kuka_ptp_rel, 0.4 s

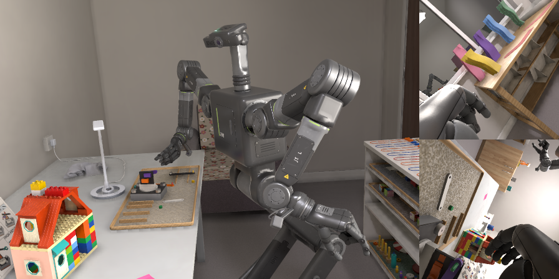R joints 4 116 -83 117 47 68 -75, 229 -424 167, 94 9 -33, -11 99 -5, 54, tips 15 13 124, 21 81 125, 4 81 125, -12 82 121, -28 84 110. L joints 8 119 -62 126 63 -89 158, 46 622 170, -37 25 -89, 52 -74 -42, 35, tips 15 -12 124, 15 -81 125, 7 -44 74, -10 -41 66, -22 -39 60. Torso joints 283. Base. Camera 665 1323 696, -35 -90 -24, -92 38 -7

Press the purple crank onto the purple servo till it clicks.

R: PTP_REL {A1 -2.06, A2 5.15, A3 4.16, A4 8.63, A5 11.02, A6 -8.49, A7 8.18}
L: PTP_REL {A1 -0.03, A2 -0.05, A3 -0.01, A4 -0.02, A5 -0.03, A6 -0.01, A7 0.03}
L: GRIP(35.4)
